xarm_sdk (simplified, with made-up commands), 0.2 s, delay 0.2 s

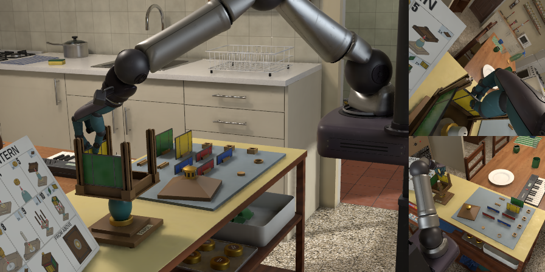R 600 432 1068, 8 -15 -99, 99 12 7, 0, tips 15 38 124, 23 53 125, 7 52 125, -10 43 55, -22 42 50. Base. Camera -282 1546 1460, 45 -86 -26, -89 -46 -3
arm.set_servo_cartesian([600.2, 432.0, 1067.9, 176.1, 9.0, 96.3])
arm.set_gripper_position(0)
arm.move_thumb(14.8, 38.4, 124.0)
arm.move_index(23.2, 52.7, 125.2)
arm.move_middle(6.7, 52.0, 125.0)
arm.move_ring(-9.8, 42.9, 55.5)
arm.move_little(-21.8, 41.9, 50.4)
base.move(0.0, 0.0, 0.0)

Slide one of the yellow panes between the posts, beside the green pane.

arm.set_servo_cartesian([600.4, 431.6, 1071.2, 176.1, 9.0, 96.3])
arm.set_gripper_position(78)
arm.move_thumb(14.8, 32.4, 124.3)
arm.move_index(23.6, 59.5, 125.9)
arm.move_middle(8.1, 58.1, 125.5)
arm.move_ring(-9.9, 42.6, 55.6)
arm.move_little(-21.2, 41.1, 50.8)
